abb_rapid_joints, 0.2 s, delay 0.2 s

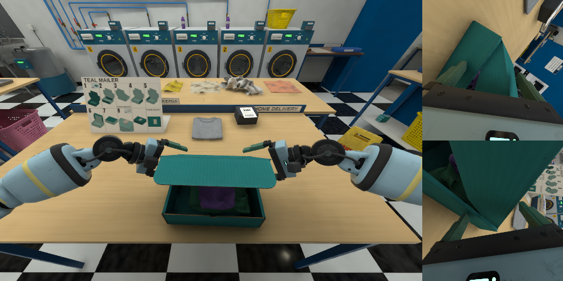R joints 94 61 -81 111 -71 36 -115, 504 -150 118, 24 78 -57, 42 45 79, 110. L joints 83 54 -67 107 -79 45 -112, 518 125 111, 21 -78 -58, 40 -48 78, 110. Torso joints 421. Base. Head 0 42. Camera 190 0 515, 74 0 -67, 0 -100 0
T_ROB_R: MoveAbsJ [94.3,61.1,-81.2,111.5,-70.5,36.2,-114.9], vmax, fine, tool0;
T_ROB_R: g_MoveTo 109.9;
T_ROB_L: MoveAbsJ [83.4,53.5,-66.6,107.5,-79.3,45.0,-111.7], vmax, fine, tool0;
T_ROB_L: g_MoveTo 110.0;
Set_torso [420.8];
Set_base [0.0,0.0,0.0];
Set_head [-0.1,42.0];

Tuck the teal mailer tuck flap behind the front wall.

T_ROB_R: MoveAbsJ [93.1,62.8,-79.9,111.5,-68.1,36.6,-117.8], vmax, fine, tool0;
T_ROB_R: g_MoveTo 109.8;
T_ROB_L: MoveAbsJ [82.8,53.9,-65.3,105.7,-76.8,45.6,-114.6], vmax, fine, tool0;
Set_base [0.1,-0.1,0.0];
